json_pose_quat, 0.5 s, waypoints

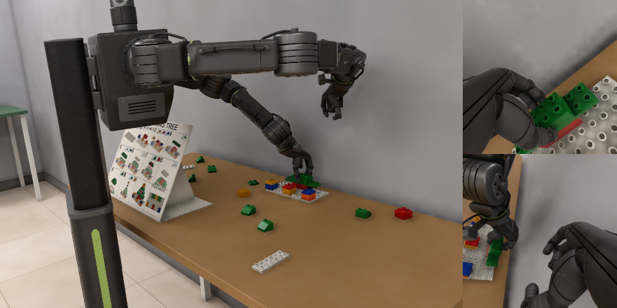R 594 -113 252, 1 0 -100, 17 99 0, 28, tips 13 11 90, 13 67 91, 5 37 62, -8 34 55, -18 33 50. L 567 14 45, 2 0 -100, -95 -31 -2, 26, tips 12 -17 104, 20 -55 105, 5 -55 104, -9 -36 47, -18 -35 43. Base. Camera -147 -1202 506, 35 90 -25, 92 -38 -8
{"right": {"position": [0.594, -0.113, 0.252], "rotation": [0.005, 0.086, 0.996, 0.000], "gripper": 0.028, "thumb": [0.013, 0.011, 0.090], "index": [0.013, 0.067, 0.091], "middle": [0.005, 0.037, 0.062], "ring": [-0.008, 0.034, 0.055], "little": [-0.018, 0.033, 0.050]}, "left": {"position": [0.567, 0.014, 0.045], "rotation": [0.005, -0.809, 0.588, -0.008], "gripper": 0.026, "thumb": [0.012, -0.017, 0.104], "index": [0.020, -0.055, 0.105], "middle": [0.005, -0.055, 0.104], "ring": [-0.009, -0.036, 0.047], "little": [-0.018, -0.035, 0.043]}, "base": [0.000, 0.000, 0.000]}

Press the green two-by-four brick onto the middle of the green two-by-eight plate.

{"right": {"position": [0.595, -0.114, 0.252], "rotation": [0.003, 0.087, 0.996, -0.003], "gripper": 0.029, "thumb": [0.012, 0.011, 0.091]}, "left": {"position": [0.566, 0.014, 0.059], "rotation": [0.004, -0.807, 0.590, -0.008], "gripper": 0.033, "thumb": [0.012, -0.012, 0.104], "index": [0.020, -0.061, 0.105], "middle": [0.006, -0.061, 0.104], "little": [-0.018, -0.034, 0.044]}, "base": [0.001, 0.000, -0.001]}
